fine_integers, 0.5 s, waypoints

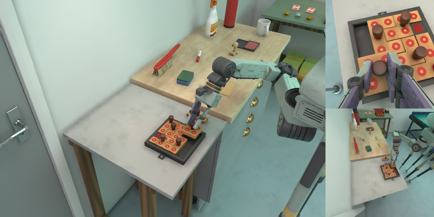R 545 164 70, 3 60 -80, 100 -5 0, 21. Base. Camera 40 833 830, 55 -54 -64, -70 -71 0
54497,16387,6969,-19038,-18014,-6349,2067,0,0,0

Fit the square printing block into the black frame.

54575,16362,6331,-19061,-18031,-6363,1,-23,5,0
